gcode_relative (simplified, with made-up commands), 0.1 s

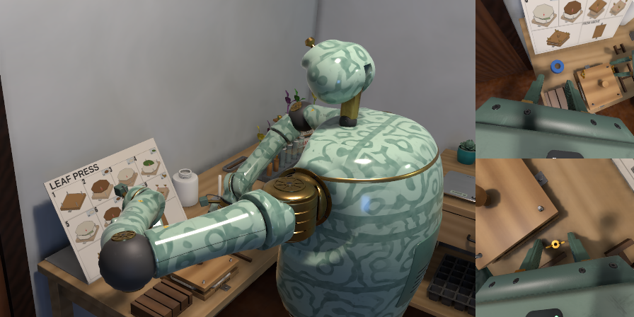R 459 -81 838, 17 37 -91, 92 -40 0, 50. L 468 244 1023, 52 -30 -80, -49 -87 0, 42. Base. Camera -338 1020 1759, 50 -76 -42, -83 -56 4

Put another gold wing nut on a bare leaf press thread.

T1 G91 G1 X0.0 Y0.0 Z0.0 A0.0 B0.0 C0.0 S9.9
